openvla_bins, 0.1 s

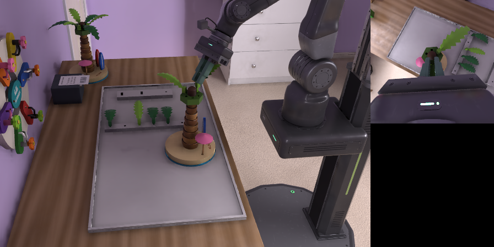R 40 -135 1190, -47 87 17, -61 -46 64, 11. Base. Camera 838, 2 -82 -57

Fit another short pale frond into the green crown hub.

128 129 129 128 128 128 0 128 128 128
